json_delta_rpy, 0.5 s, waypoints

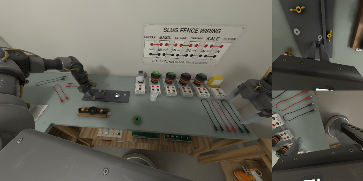R 429 -354 271, 0 0 -100, -100 -7 0, 110. L 501 504 25, 0 0 -100, -98 19 0, 14. Base. Camera 127 20 615, 64 16 -75, 24 -97 0

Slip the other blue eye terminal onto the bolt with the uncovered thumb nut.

{"right": {"position": {"x": -0.5, "y": -0.6, "z": 0.0}}, "left": {"position": {"x": 0.4, "y": -0.9, "z": -4.6}, "grip": 0.00}}
